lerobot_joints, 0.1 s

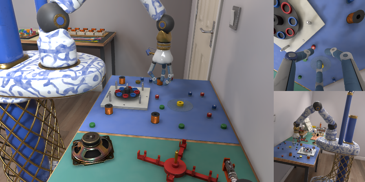R joints -52 48 -42 111 48 41 -39, 467 132 84, -1 -2 -100, 95 32 -1, 35, tips 0 -26 146, 22 13 146, -22 13 147. Torso joints 580. Base. Camera 458 -787 471, -10 89 -44, 99 12 1
{"j1.pos": -51.6, "j2.pos": 48.0, "j3.pos": -42.2, "j4.pos": 111.5, "j5.pos": 48.3, "j6.pos": 40.9, "j7.pos": -39.4, "grip.pos": 25, "thumb_x.pos": 0.0, "thumb_y.pos": -25.6, "thumb_z.pos": 146.4, "index_x.pos": 21.7, "index_y.pos": 12.7, "index_z.pos": 146.2, "middle_x.pos": -22.4, "middle_y.pos": 12.8, "middle_z.pos": 147.0, "t1.pos": 579.9, "forward.pos": 0.0, "left.pos": 0.0, "turn_left.pos": 0.0}

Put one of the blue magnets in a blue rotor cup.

{"j1.pos": -47.5, "j2.pos": 54.5, "j3.pos": -41.1, "j4.pos": 100.1, "j5.pos": 48.6, "j6.pos": 44.9, "j7.pos": -37.2, "grip.pos": 25, "thumb_x.pos": 0.0, "thumb_y.pos": -25.8, "thumb_z.pos": 146.5, "index_x.pos": 22.1, "index_y.pos": 12.8, "index_z.pos": 146.3, "middle_x.pos": -22.9, "middle_y.pos": 13.0, "middle_z.pos": 146.7, "t1.pos": 579.7, "forward.pos": 0.0, "left.pos": 0.0, "turn_left.pos": 0.0}
